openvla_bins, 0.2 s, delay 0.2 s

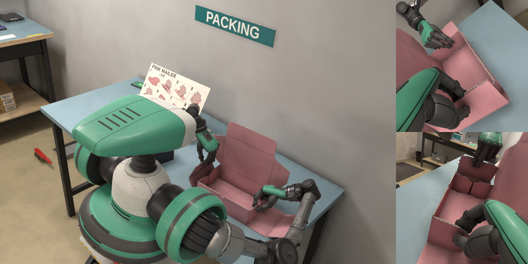R 230 294 1435, -50 78 39, -65 -63 43, 0, tips 19 43 123, 26 55 125, 7 54 125, -10 43 55, -22 41 51. L 25 124 1536, -14 80 58, -77 -46 44, 0, tips 15 -39 123, 23 -52 125, 7 -52 126, -10 -43 56, -22 -42 51. Base. Camera 1911, 6 -84 -54

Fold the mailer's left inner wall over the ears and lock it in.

128 128 128 128 128 128 0 128 128 128 128 128 128 128 128 128 128 128 128 128 128 128 128 128 128 128 128 128 0 128 129 128 128 128 128 128 128 128 128 128 128 128 128 128 128 128 128
